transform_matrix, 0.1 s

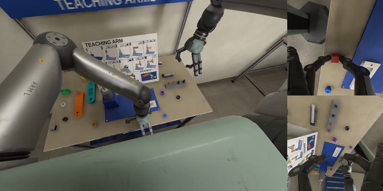R 513 -340 1071, -11 25 -96, -91 -41 0, 40, tips 0 -30 129, 23 103 129, 0 28 131, -23 102 129. L 303 -51 844, 0 0 -100, 99 14 0, 19, tips 0 19 145, 23 -100 132, 0 -17 147, -23 -101 130. Base. Camera 121 -18 1487, 49 -11 -86, -22 -98 0
right matrix: 0.391 -0.914 -0.109 0.513 -0.878 -0.405 0.255 -0.340 -0.277 -0.004 -0.961 1.071; gripper: 0.040; thumb: 0.000 -0.030 0.129; index: 0.023 0.103 0.129; middle: 0.000 0.028 0.131; ring: -0.023 0.102 0.129
left matrix: -0.143 0.990 0.000 0.303 0.990 0.143 -0.003 -0.051 -0.003 -0.001 -1.000 0.844; gripper: 0.019; thumb: 0.000 0.019 0.145; index: 0.023 -0.100 0.132; middle: 0.000 -0.017 0.147; ring: -0.023 -0.101 0.130
base: 0.000 0.000 0.000

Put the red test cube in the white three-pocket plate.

right thumb: 0.000 -0.029 0.129; index: 0.023 0.103 0.128; ring: -0.023 0.102 0.130
left gripper: 0.001; thumb: 0.000 0.011 0.141; index: 0.023 -0.099 0.133; middle: 0.000 -0.003 0.141; ring: -0.023 -0.099 0.132
